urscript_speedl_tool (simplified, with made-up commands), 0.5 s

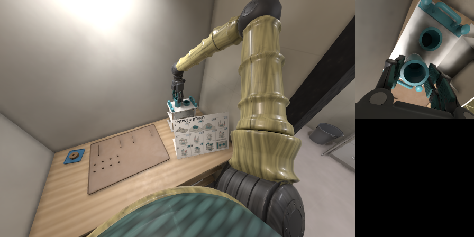R 1 533 797, 0 100 0, 56 0 -83, 55. Base. Head -36 43. Camera 828, 0 68 73, 100 0 0

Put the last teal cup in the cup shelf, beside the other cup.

speedl(in_tool([0.000, 0.000, 0.025, 0.00, 0.00, 0.00]), a=5)
rq_move(146)
set_base([0.000, 0.000, 0.000])
set_head([0.00, 0.00])
